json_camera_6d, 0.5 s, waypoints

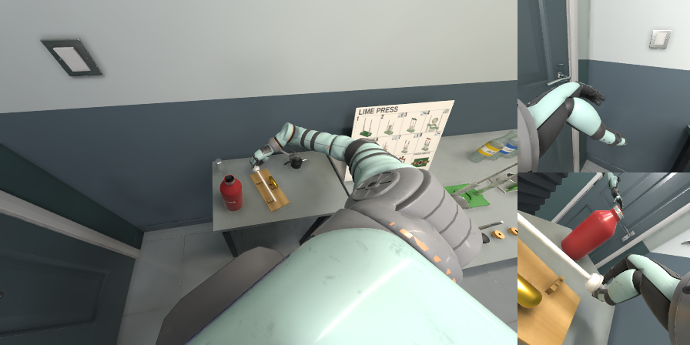R -18 -25 754, -38 59 71, -82 14 -55, 0, tips 13 29 104, 14 47 105, 5 37 55. L -533 210 332, 38 -24 89, 76 62 -16, 70, tips 13 2 105, 18 -80 105, 4 -81 105. Base. Head -36 52. Camera 668, 3 -59 -81
{"right": {"position": [-0.018, -0.025, 0.754], "rotation": [0.427, 0.792, -0.437, -0.821, 0.137, -0.554], "gripper": 0.000, "thumb": [0.013, 0.029, 0.104], "index": [0.014, 0.047, 0.105], "middle": [0.005, 0.037, 0.055]}, "left": {"position": [-0.533, 0.210, 0.332], "rotation": [0.518, -0.744, -0.422, 0.765, 0.624, -0.162], "gripper": 0.070, "thumb": [0.013, 0.002, 0.105], "index": [0.018, -0.080, 0.105], "middle": [0.004, -0.081, 0.105]}, "base": [0.000, 0.000, 0.000], "head": [-0.630, 0.900]}

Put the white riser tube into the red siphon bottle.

{"right": {"position": [-0.030, -0.084, 0.650], "rotation": [0.405, 0.907, -0.118, -0.718, 0.236, -0.654], "gripper": 0.000, "thumb": [0.014, 0.040, 0.101], "index": [0.015, 0.037, 0.101], "middle": [0.005, 0.038, 0.053]}, "left": {"position": [-0.533, 0.210, 0.331], "rotation": [0.518, -0.744, -0.422, 0.765, 0.624, -0.161], "gripper": 0.070, "thumb": [0.013, 0.002, 0.105], "index": [0.018, -0.080, 0.105], "middle": [0.003, -0.080, 0.105]}, "base": [0.000, 0.000, 0.000], "head": [-0.628, 0.900]}
